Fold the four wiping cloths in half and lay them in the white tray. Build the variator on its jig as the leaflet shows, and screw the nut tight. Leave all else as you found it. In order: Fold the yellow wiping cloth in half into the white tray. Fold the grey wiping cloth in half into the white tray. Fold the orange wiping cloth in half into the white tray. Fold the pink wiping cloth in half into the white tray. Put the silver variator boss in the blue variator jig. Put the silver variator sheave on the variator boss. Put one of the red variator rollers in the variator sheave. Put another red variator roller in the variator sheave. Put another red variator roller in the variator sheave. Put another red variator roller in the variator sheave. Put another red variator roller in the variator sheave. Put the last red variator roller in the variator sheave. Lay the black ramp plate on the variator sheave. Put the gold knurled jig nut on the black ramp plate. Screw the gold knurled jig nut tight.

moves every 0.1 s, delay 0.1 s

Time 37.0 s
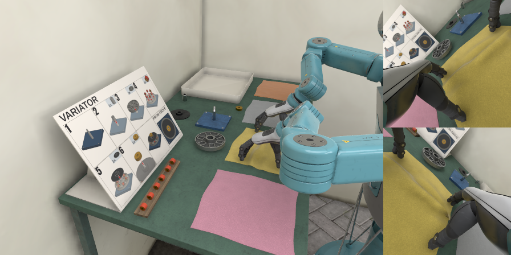C530 R577634475500600500410500544096t515488623i521606624m504606626e629570530 L556634430500600500590500456096t515512623i521394624m504393625e551575351

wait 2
R500501500 L500501500
R500502500 L500503500
R500503500 L500504500
R500503500 L500503500
R500503500 L500503500
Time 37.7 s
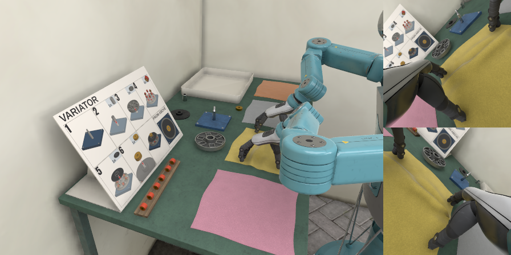C530 R577635475500600500410500544096t515488623i521606624m504606626e628571530 L556635430500600500590500456096t515512623i521394624m504393625e551575351

R500504500 L500504500
hold
hold
hold
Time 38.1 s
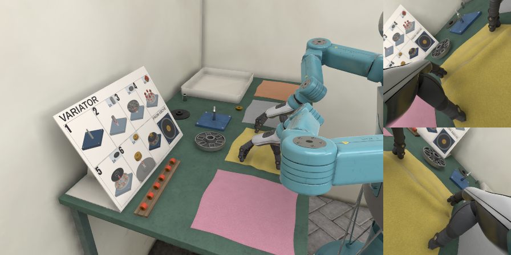C530 R577635475499600501410499544096t515488623i521606624m504606625e628571530 L556635430499600501590501456096t515512623i521394624m504393625e552576351

hold
Rm501500500
hold
Lm501501501
Lt501500500
L500504500
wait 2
Rt500510502i500492502m500495501 L500503500t500490502i500509501m500504500
Rt500516502i500486502m500489501 Lt500484502i500514501m500510500
Rt500517502i500485501m500487501 Lt500483502i500516501m500512500
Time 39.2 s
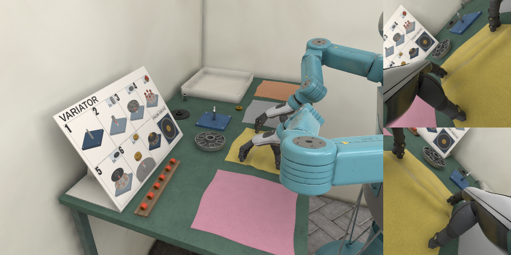C530 R577635475499600501410499544096t515491623i521602625m504606625e628571530 L555635430499600501590501457096t515510623i521399625m504394625e551576351

Rt500514501i500489500m500487501 Lt500485501i500514501m500513501
Rt500513500i500490499m500500501 Lt500495501i500503501m500503501
Rt501504500i499500500m500498500 Lt501478500i500513500m500508501
Rt501521499i499489500m500490500 Lt502462496i499524498m500515500
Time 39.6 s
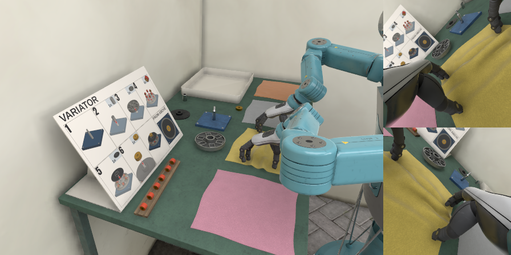C530 R577635475499600500410499544074t514504624i521587625m504601625e628571530 L555635431499600501590501456078t515499625i521412626m504400625e551576351

Rt503537494i499478498m500482499 Lt503453491i499530495m500519499
R500503501t504546490i500471496m500479499 Lt504456488i499526494m500519498
Rt504541488i500473494m500480498 L499503499t503472489i500520493m500520497
Rt502520493i500482495m500481498 Lt500493498i500511497m500517498
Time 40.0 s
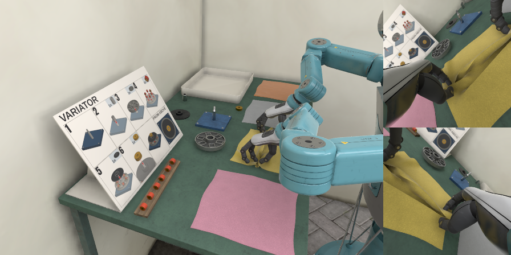C530 R576635475499600500410499544020t517540619i521565623m504586624e628571530 L555635431499600501590501456011t518455617i520440622m504417624e551576351

Rt500503501i500492498m500485499 L502503499t499502503i500506500m500511500
Rt499497503i500495500m500492500 Lt499507504i500504501m500502501
R501503500t498492504i500497500m500499501 Lt498510505i500502501m500500502
Rt498491504i500498500m500500501 Lt499509503
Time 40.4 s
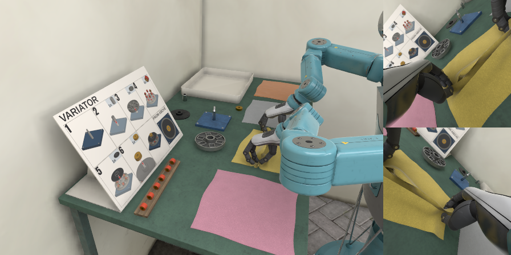C530 R577635475499600500410499544005t517545619i521562624m504569623e628571530 L555635430500600501590501457007t517458620i520442623m504430624e551576351

Rt498491503i500499500 Lt499507502i501500501
Rt499493502i500501501m500501501
Rt499495502 Lt500503501i501499501
Rt500495502i500502501 Lt500503501m500499501
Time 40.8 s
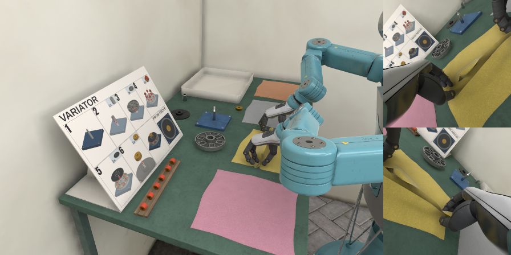C530 R577635475499600500410499544014t516536622i521561624m504570624e628571530 L555635430499600501590501457015t515466623i521442624m504431624e551576351

Ri500503501m500501501 Li500498501
Rt500495501 Lt500502501
Ri500502501
hold
Ri500502501
R500504500
hold
Rt500502500i500499500m500499500 Lt500496499i500502500m500501500
R501503500t501508498i500496499m500497500 L500503500t501490497i500506498m500504499
R501502500t501514496i500492497m500495499 Lt501484495i500510497m500506499
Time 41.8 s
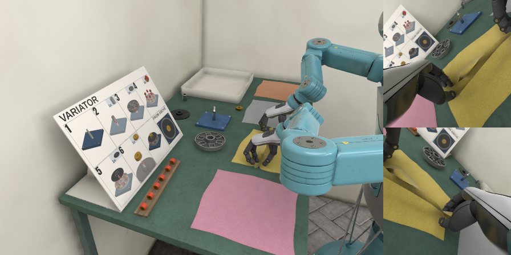C530 R577635475499600500410499544015t516534623i521561624m504570624e628571530 L555635430499600501590501457015t515467623i521442625m504431625e551576351

hold
Ri500493498m500495499 L502502499i499508497m500504499
Rt500508497 Lt501491497i499509497m500503499
R500502500
